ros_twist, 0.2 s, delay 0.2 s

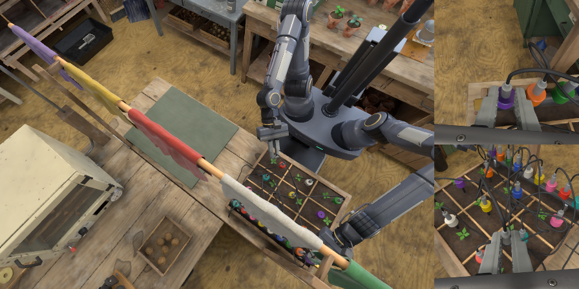R 450 -110 238, 51 57 -65, 75 -66 0, 11. L 677 216 137, 75 -14 -65, -18 -98 0, 20. Base. Camera 779 -102 1018, -27 -26 -92, -59 80 -5

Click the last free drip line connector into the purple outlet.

right_twist: {linear: {x: 0.012, y: 0.055, z: -0.005}, angular: {x: 0.00, y: 0.00, z: 0.00}}
right_gripper: {position: 0.000}
left_twist: {linear: {x: -0.033, y: 0.008, z: 0.042}, angular: {x: 0.01, y: -0.02, z: 0.00}}
left_gripper: {position: 0.020}
cmd_vel: {linear: {x: 0.000, y: 0.000}, angular: {z: 0.00}}
